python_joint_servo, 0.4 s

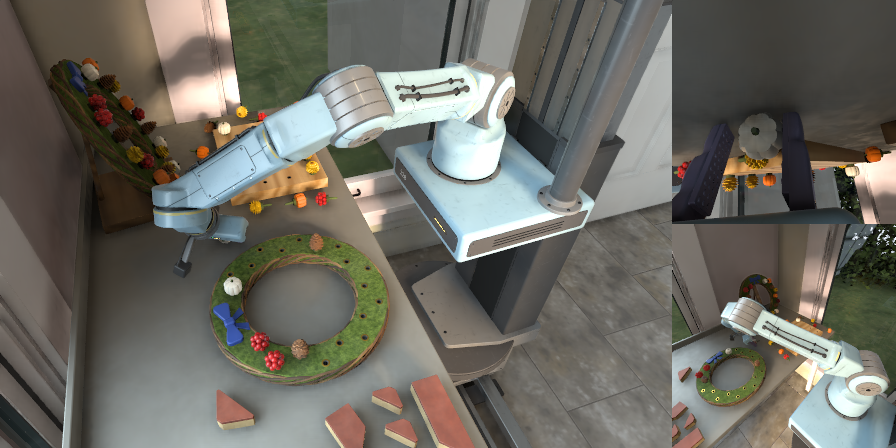R joints -30 67 -40 75 -7 76 95, 629 15 16, -25 -43 -86, 87 -49 -1, 40. Torso joints 509. Base. Camera 644 758 724, -25 -68 -69, -94 34 0
arm.servo_j([-0.519, 1.176, -0.702, 1.312, -0.129, 1.323, 1.656])
arm.gripper.move(0.040)
torso.move(0.509)
base.move(0.000, 0.000, 0.000)

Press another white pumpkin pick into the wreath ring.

arm.servo_j([-0.519, 1.174, -0.703, 1.313, -0.130, 1.324, 1.655])
arm.gripper.move(0.000)
